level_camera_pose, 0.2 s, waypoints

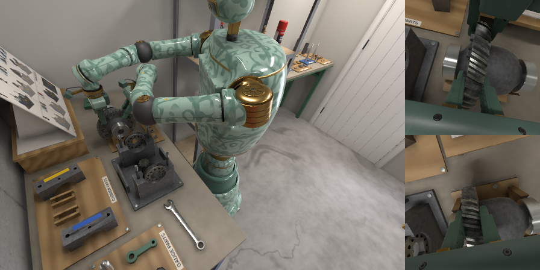R -367 549 635, 0 100 0, -58 1 81, 24. L -294 550 687, -49 79 -35, -58 0 81, 23. Base. Camera 1501, 8 68 73, 99 -11 0
R408637409500600500442501581024 L427637422451579465442500581023 B500500500

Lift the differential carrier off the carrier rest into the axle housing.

R408637409500600500442500581000 L427637422451579465442500581000
